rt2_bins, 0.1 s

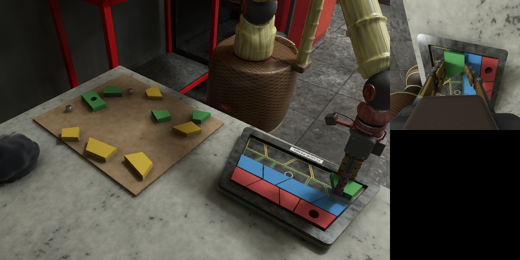R 452 551 77, 1 0 -100, 100 8 1, 50. Base. Camera 1138 609 709, -60 -49 -64, -65 76 2

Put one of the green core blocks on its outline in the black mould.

0 128 128 125 128 128 128 169 128 128 128
